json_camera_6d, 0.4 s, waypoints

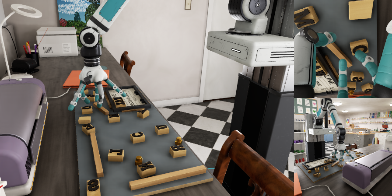R -207 14 936, -1 93 37, -61 -30 74, 51, tips 0 -33 147, 113 -37 129, 20 27 147, -20 27 146, -112 -37 130. Base. Camera 436, 1 -93 -37
{"arm": {"position": [-0.207, 0.014, 0.936], "rotation": [-0.796, 0.222, -0.564, -0.606, -0.300, 0.737], "gripper": 0.051, "thumb": [0.000, -0.033, 0.147], "index": [0.113, -0.037, 0.129], "middle": [0.020, 0.027, 0.147], "ring": [-0.020, 0.027, 0.146], "little": [-0.112, -0.037, 0.130]}, "base": [0.000, 0.000, 0.000]}

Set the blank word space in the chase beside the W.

{"arm": {"position": [-0.234, 0.041, 0.896], "rotation": [-0.322, 0.353, -0.878, -0.947, -0.130, 0.295], "gripper": 0.051, "thumb": [0.000, -0.034, 0.147], "index": [0.113, -0.037, 0.130], "middle": [0.020, 0.027, 0.146], "ring": [-0.020, 0.027, 0.146], "little": [-0.112, -0.037, 0.130]}, "base": [0.000, 0.000, 0.000]}
